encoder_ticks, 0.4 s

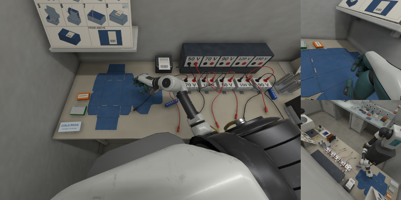R joints 2 16 95 -121 53 152, 466 -98 116, 15 45 -88, 89 33 32, 10, tips 17 29 106, 18 65 108, 7 44 74, -10 41 66, -21 39 60. Torso joints 428. Base. Head -20 60. Camera 54 -26 714, 46 -17 -87, -34 -94 0
2072,2231,3123,672,2645,3776,10,17,29,106,18,65,108,7,44,74,-10,41,66,-21,39,60,428,0,0,2048,1820,2733

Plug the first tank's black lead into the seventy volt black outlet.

2078,2177,3019,589,2775,3814,10,17,30,106,18,65,108,7,44,73,-10,41,66,-21,39,59,428,0,0,2048,1820,2733
